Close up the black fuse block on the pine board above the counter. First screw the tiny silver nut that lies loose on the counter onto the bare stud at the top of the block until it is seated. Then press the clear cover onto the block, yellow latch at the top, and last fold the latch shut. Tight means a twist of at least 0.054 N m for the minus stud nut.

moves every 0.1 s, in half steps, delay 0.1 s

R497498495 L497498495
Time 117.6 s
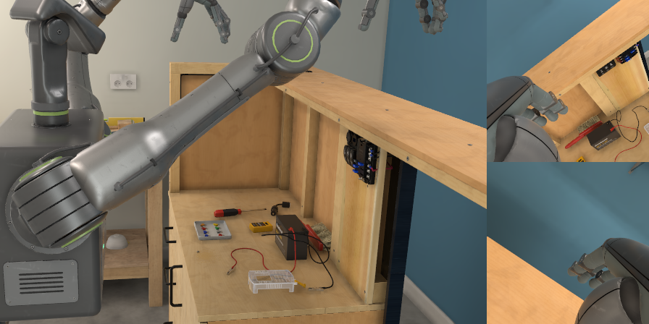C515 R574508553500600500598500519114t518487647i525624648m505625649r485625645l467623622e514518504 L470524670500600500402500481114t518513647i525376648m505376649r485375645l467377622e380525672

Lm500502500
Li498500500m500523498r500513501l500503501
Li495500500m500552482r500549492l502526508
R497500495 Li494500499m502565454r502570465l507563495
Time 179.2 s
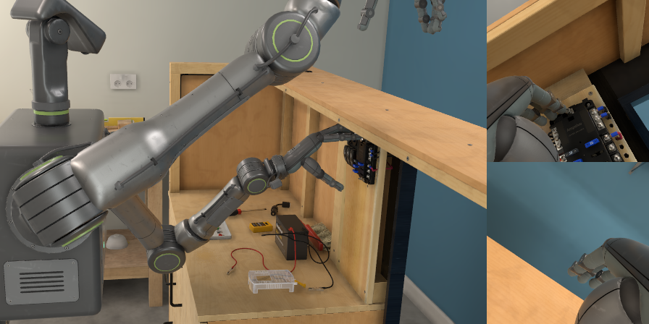C515 R574508553500600500598500519114t518487647i525624648m505625649r485625645l467623622e514518504 L569596624595530507471595488114t518513647i522371646m504372648r485374645l467377622e451664631

R497500495 L501478437m503505501
L482460485m503508501r500502500
L472462548r502507502
R494498501 L472478593m499500500
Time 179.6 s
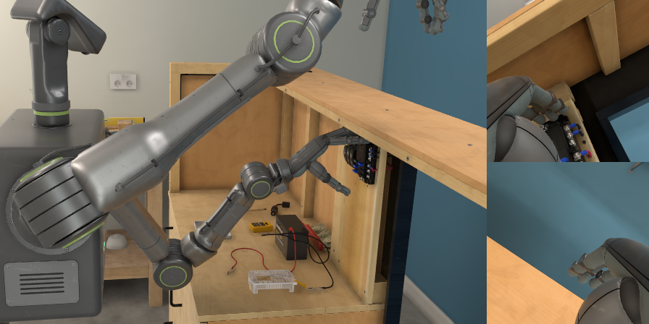C515 R574508552500600500598500519114t518487647i525624648m505625649r485625645l467623622e513518504 L570594613595530507471595488114t518513647i525376648m506377649r485374644l467377622e456666623

L487512589r500501500
L505536554m499498500r500499500
L516536491m500499500
L520520441r500499500
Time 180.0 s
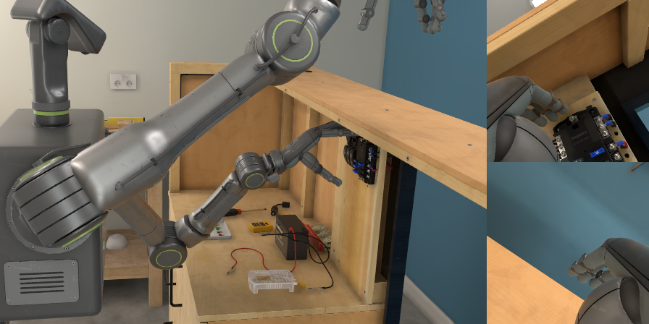C515 R573508554500600500598500519114t518487647i525624648m505625649r485625645l467623622e513518504 L568596627595531507470595489114t518513647i525376648m505376649r485375645l467377622e449663635

L519506410
L518500404m501503501
L501478437m503505501
L482460485m502508501
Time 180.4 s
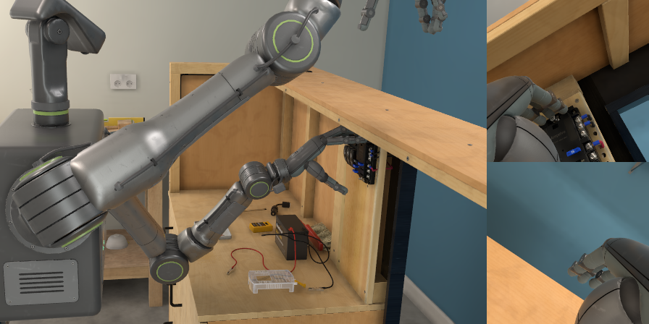C515 R574508552500600500598500519114t518487647i525624648m505625649r485625645l467623622e514518504 L571597615595530508471595488114t518513647i525376648m504372649r482370643l467377622e456668618

L472462548m501504501r503507502
L472474593m499500500
L481490586r500501500
L489496553r500499500
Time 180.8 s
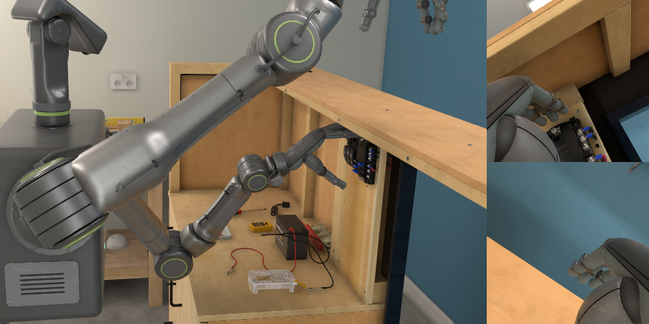C515 R574508552500600500598500519114t518487647i525624648m505625649r485625645l467623622e513518504 L568592621595531507470595489114t518513647i525376648m505377649r485376645l467377622e452662635

Lm500499500
hold
hold
hold
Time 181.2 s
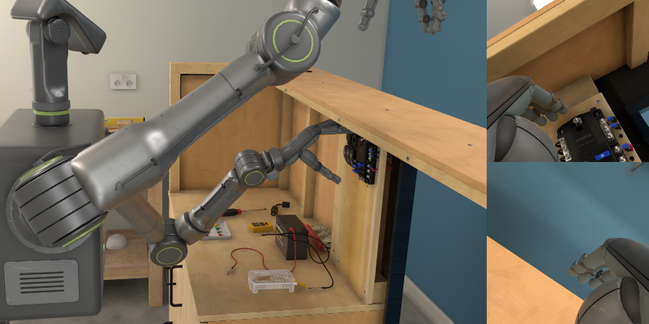C515 R574508553500600500598500519114t518487647i525624648m505625649r485625645l467623622e514518504 L567592626595530507470595489114t518513647i525376648m505375649r485374645l467377622e450661638

L496498499
hold
L496498499
hold
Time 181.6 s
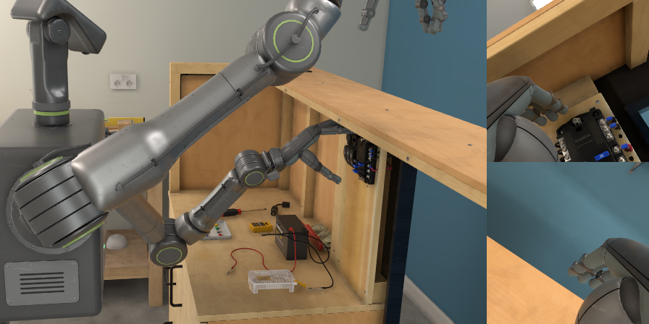C515 R574508553500600500598500519114t518487647i525624648m505625649r485625645l467623622e513518504 L567592626595530507470595489114t518513647i525376648m505375649r485374645l467377622e450661638

L498498498
hold
hold
hold
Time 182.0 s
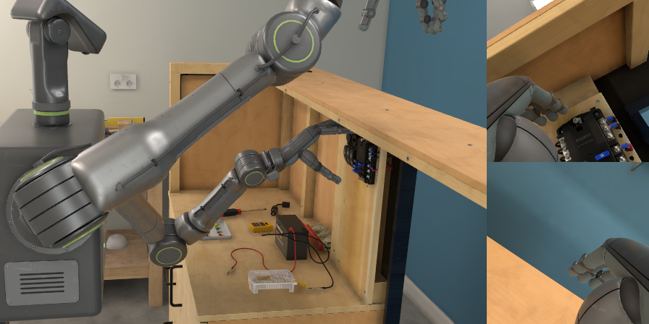C515 R574508553500600500598500519114t518487647i525624648m505625649r485625645l467623622e513518504 L567592626595530507470595489114t518513647i525376648m505375649r485374645l467377622e450661638

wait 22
L504518499
L513534496500500502500
L517536470
L519520438
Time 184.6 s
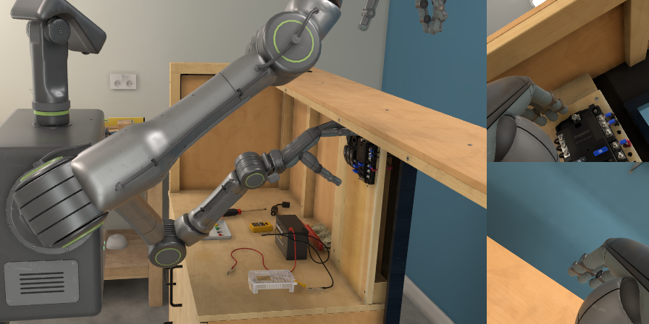C515 R574508553500600500598500519114t518487647i525624648m505625649r485625645l467623622e513518504 L568595626595531507470595489114t518513647i525376648m505375649r485374645l467377622e450663635

L519506412
L518500406
L502478438m502505501
L483460483502502502500m503509501r500502500
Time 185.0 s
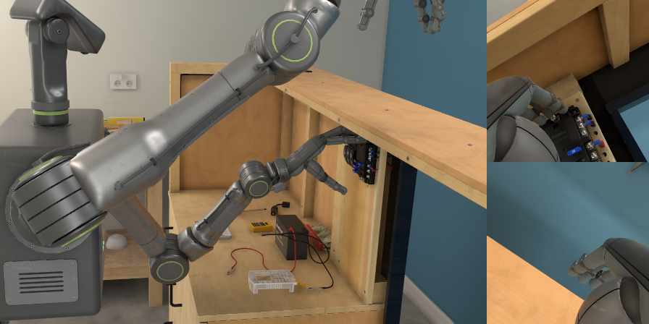C515 R573508553500600500598500519114t518487647i525624648m505625649r485625645l467623622e514518504 L571597615595530508471595488114t518513647i525376648m504372648r483370644l467377622e456668618

R496498497 L472460548r503507502
L472478595m500501500
L487512591m499498500r500501500
R494498501 L503536553r500499500
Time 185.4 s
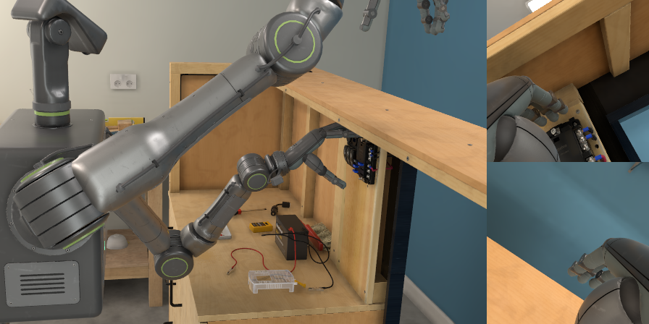C515 R574508552500600500598500519114t518487647i525624648m505625649r485625645l467623622e513518504 L568592621595531507470595489114t518513647i525376648m505377649r485376645l467377622e452662635

L516536491
L520520441
L521504410
L518498404m501503501
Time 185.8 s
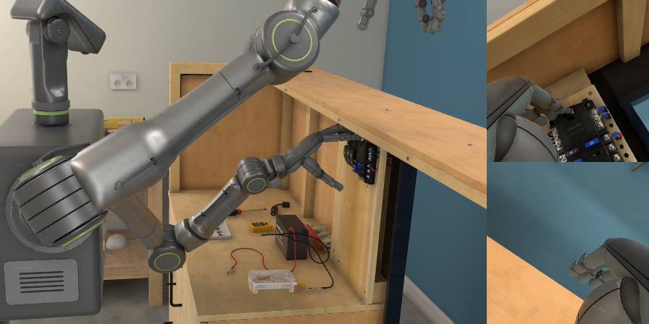C515 R573507553500600500598500519114t518487647i525624648m505625649r485625645l467623622e513518504 L569596622595530507471595488114t518513647i524371647m504373648r485374645l467377622e452666627

R499502496 L502478438m503505501
L482460485m502508501r500503500
L472462548m501504501r503507501
L472478593m500500501
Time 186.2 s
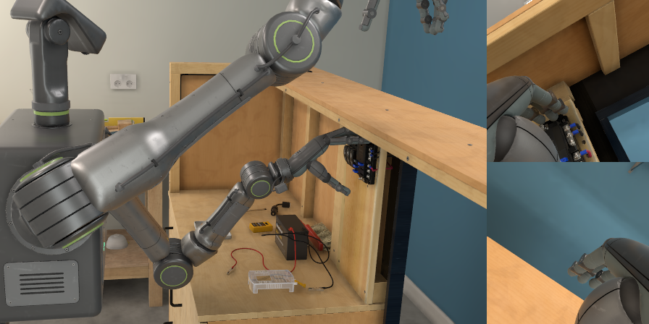C515 R574508552500600500598500519114t518487647i525624648m505625649r485625645l467623622e513518504 L570594613595531507470595488114t518513647i525376648m505377649r485374645l467377622e456666623

R492496501 L487512589m500498500r500499500
L503536553
L516536491
L520520441
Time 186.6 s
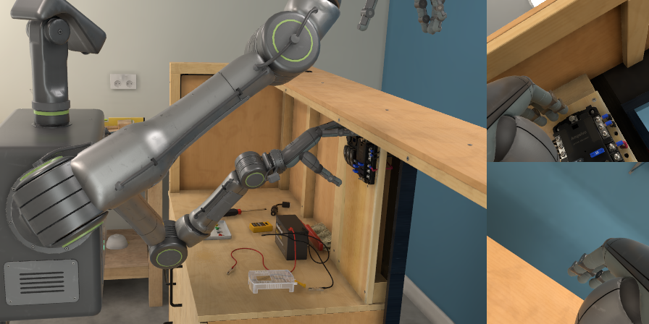C515 R573507554500600500598500519114t518487647i525624648m505625649r485625645l467623622e513518504 L568595627595531507470595489114t518513647i525376648m505375649r485374645l467377622e450663635

L521506410m500501500
L518500404m500503501
L501478437m502506501r501502501
L482460485r501503501
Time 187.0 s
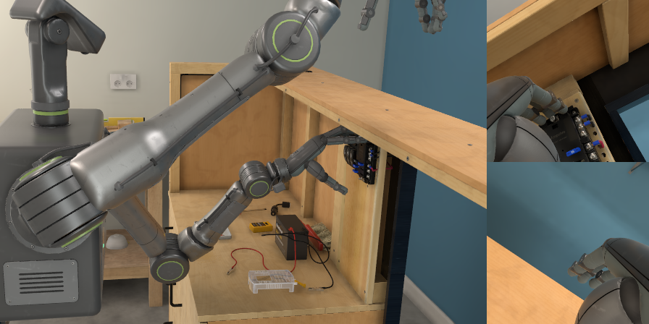C515 R574508552500600500598500519114t518487647i525624648m505625649r485625645l467623622e513518504 L571597615595530507471595488114t518513647i525376648m504372648r482370643l467377622e456668618

L472462548m501504501r503507502
L474478593m500500501
L489512589m500499500r500500499
L505536554r500499500
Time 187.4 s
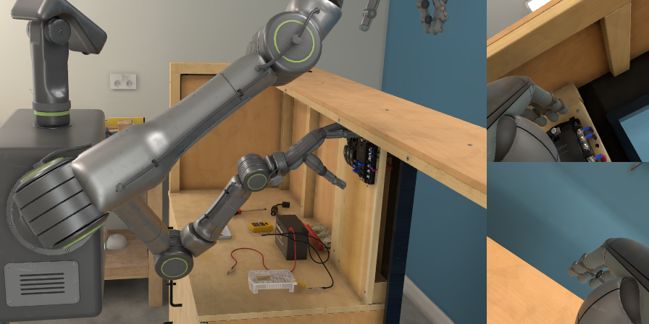C515 R574508552500600500598500519114t518487647i525624648m505625649r485625645l467623622e513518504 L568592621595531507470595489114t518513647i525376648m505376650r485376645l467377622e452662635

L516536491
L520520441
R500500488 L519506410
L518498404
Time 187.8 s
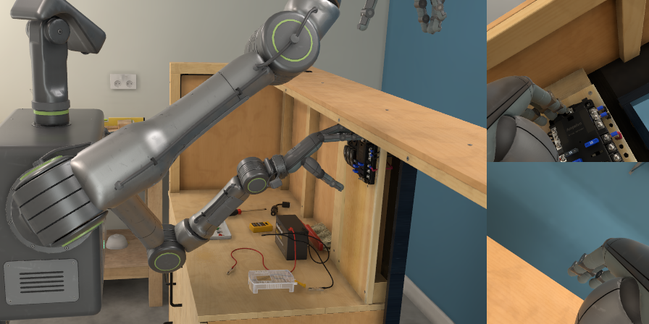C515 R573507553500600500598500519114t518487647i525624648m505625649r485625645l467623622e514518504 L569596622595530507471595488114t518513647i524371646m504372648r485374645l467377622e453666627

L501478435m502505501
L483460483m502508502r500503500
L472462548m501505501r503507502
L474478595m500501500
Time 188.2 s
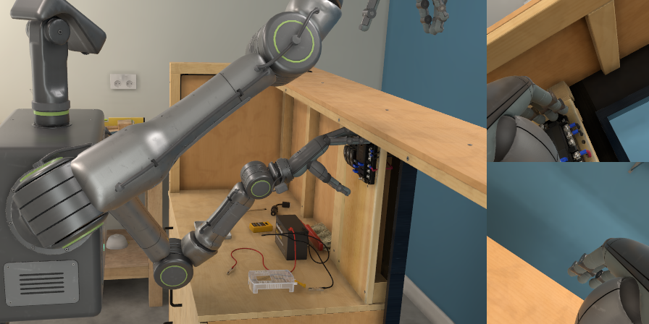C515 R574508552500600500598500519114t518487647i525624648m505625649r485625645l467623622e513518504 L570594613595531507470595488114t518513647i525376648m505376649r485374644l467377622e457666623

L487512591m500498499r500500501
L503536553r499499500
L514536490
L521520439
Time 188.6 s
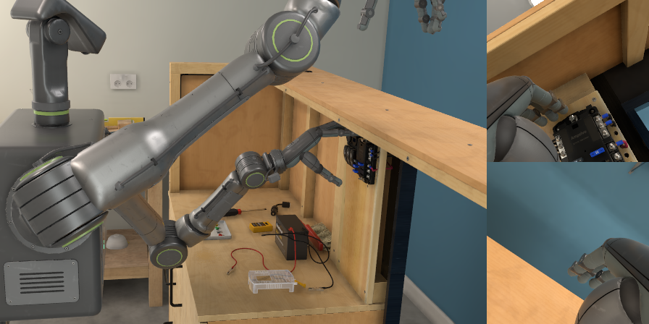C515 R573507554500600500598500519114t518487647i525624648m505625649r485625645l467623622e513518504 L568596627595531507470595489114t518513647i525376648m505375649r485375645l467377622e450663635

L519506410m500501501
L518500404m500504501
L501478437r502503500
L485460483m502509502
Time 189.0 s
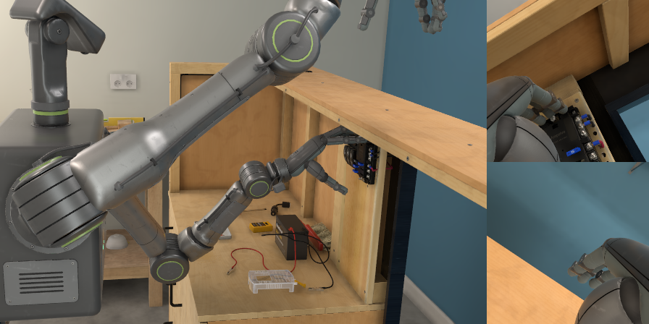C515 R574507552500600500598500519114t518487647i525624648m505625649r485625645l467623622e514518504 L571597616595530507471595488114t518513647i525375648m503369648r484372644l467377622e454667622

L474462548r504507502
L474478593m501500500r501502501
L487512589m500498499
R494498499 L503536553r499499500
